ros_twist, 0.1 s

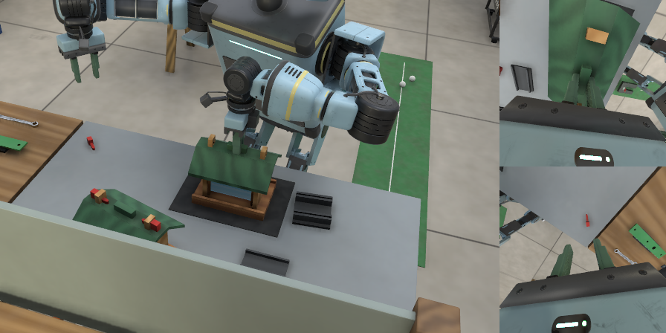R 464 -346 242, 0 1 -100, 91 -42 0, 40. L 413 110 175, 0 1 -100, -97 -26 0, 15. Base. Camera 1330 632 1022, -67 -35 -65, -51 86 6

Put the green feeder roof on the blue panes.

right_twist: {linear: {x: 0.000, y: 0.000, z: 0.000}, angular: {x: 0.00, y: 0.00, z: 0.00}}
right_gripper: {position: 0.040}
left_twist: {linear: {x: 0.000, y: 0.000, z: 0.000}, angular: {x: 0.00, y: 0.00, z: 0.00}}
left_gripper: {position: 0.038}
cmd_vel: {linear: {x: 0.000, y: 0.000}, angular: {z: 0.00}}
